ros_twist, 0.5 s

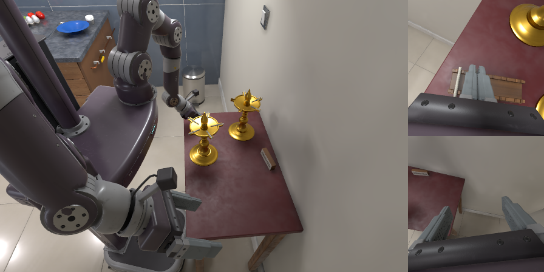R 365 -216 380, 74 24 -63, 51 -81 28, 94. L 229 438 33, 54 36 -76, 55 -83 0, 5. Base. Camera 394 -364 795, -12 66 -74, 98 19 1

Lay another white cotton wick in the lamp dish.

right_twist: {linear: {x: 0.000, y: 0.001, z: 0.000}, angular: {x: 0.00, y: 0.00, z: 0.00}}
right_gripper: {position: 0.094}
left_twist: {linear: {x: 0.015, y: -0.001, z: 0.085}, angular: {x: -0.02, y: 0.01, z: -0.07}}
left_gripper: {position: 0.000}
cmd_vel: {linear: {x: 0.000, y: 0.000}, angular: {z: 0.000}}
